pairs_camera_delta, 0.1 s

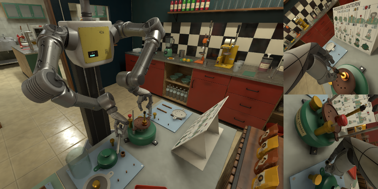R -131 248 818, -15 99 7, 99 15 -4, 5, tips 16 33 135, 18 59 136, 7 49 68, -11 47 60. L 19 80 808, 0 87 49, -83 27 -48, 29, tips 15 -27 134, 26 -73 135, 7 -73 135, -11 -44 71. Base. Camera 700, 0 -88 -48

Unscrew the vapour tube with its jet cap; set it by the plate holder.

R: position x=-1 y=-4 z=-4 rotation rx=-0.1 ry=+0.0 rz=+0.2 grip=-5 thumb thumb_x=+2 thumb_y=+12 thumb_z=-3 index index_x=+2 index_y=-10 index_z=-4 middle middle_x=+0 middle_y=+0 middle_z=+0 ring ring_x=+0 ring_y=+0 ring_z=+0 | L: position x=+0 y=+0 z=+0 grip=-1 thumb thumb_x=+0 thumb_y=+0 thumb_z=+0 index index_x=-1 index_y=+0 index_z=+0 middle middle_x=-1 middle_y=+0 middle_z=+0 ring ring_x=+0 ring_y=+0 ring_z=+0 | base forward=+0 left=+0 turn_left=+0.0
